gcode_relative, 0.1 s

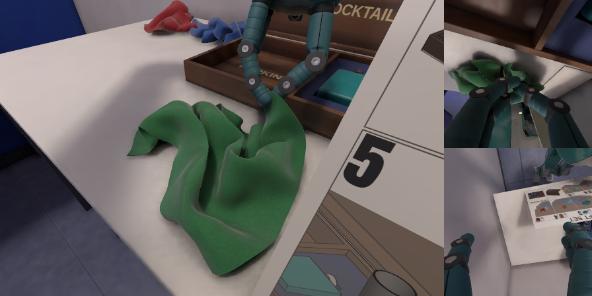R 310 -393 476, 0 0 -100, 0 100 0, 126, tips 0 -75 146, 12 74 147, -12 74 147. L 354 178 63, -49 -20 -85, 37 -93 0, 0, tips 0 6 146, 12 -4 147, -12 -1 147. Base. Head 46 43. Camera 166 60 182, 51 53 -68, 72 -70 0

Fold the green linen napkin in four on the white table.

T2 G91 G1 X0.7 Y1.1 Z6.6 A0.1 B-0.5 C0.0 S0.0
